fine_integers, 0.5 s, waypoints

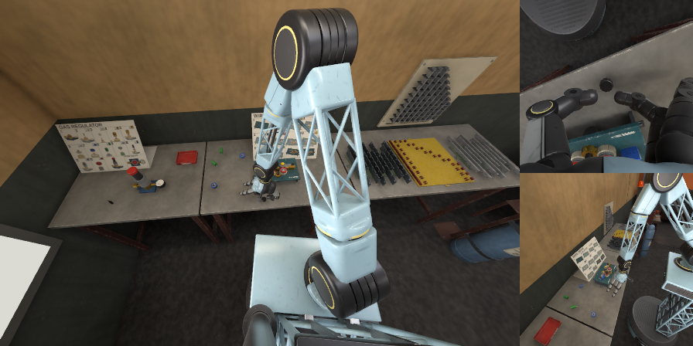R 448 216 903, 0 0 -100, 26 96 0, 25, tips 0 -26 158, 30 122 159, 0 23 160, -30 123 158. Base. Camera 11 209 1770, 56 4 -83, 7 -100 0
44848,21631,90316,-4174,-31130,-40,2510,0,-2573,15791,3034,12240,15909,0,2267,15998,-3034,12327,15835,0,0,0

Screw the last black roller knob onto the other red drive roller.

44816,21842,87311,-4317,-31031,-14,2493,0,-2618,15793,3034,12561,15592,0,2295,16046,-3034,12531,15688,-1,4,1
